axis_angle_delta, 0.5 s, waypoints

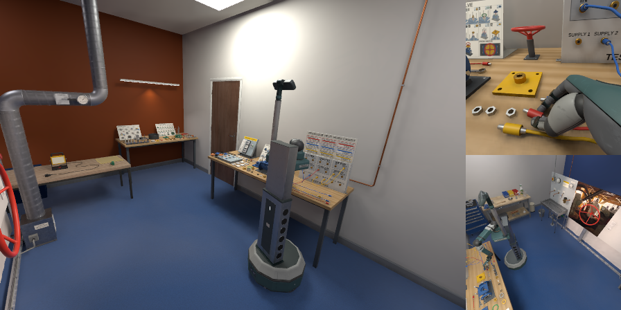R 371 400 793, -7 69 -72, 100 9 -2, 2, tips 16 35 124, 16 60 125, 7 44 69. Base. Camera -1212 -1176 1711, 46 84 -28, 88 -47 5

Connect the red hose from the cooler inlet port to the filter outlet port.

position: -0.1 0.0 3.6; rotation: -0.88 0.47 -0.01 0.1; gripper: 0.0; thumb: 0.0 0.7 -0.2; index: 0.1 -0.7 -0.2; middle: 0.0 0.1 -0.6
base: 0.0 0.0 0.0
